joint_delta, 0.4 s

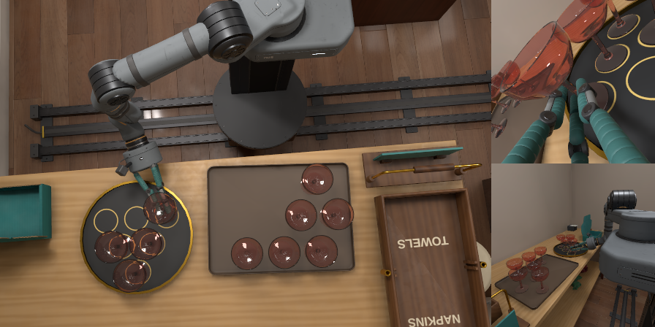R joints 57 16 93 88 66 85 -26, 508 -350 913, 90 28 -32, 30 -95 1, 16. Torso joints 913. Base. Camera 617 -128 2253, -17 2 -99, 8 100 1

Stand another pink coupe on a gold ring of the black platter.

R495496515478507500508484 B500500500
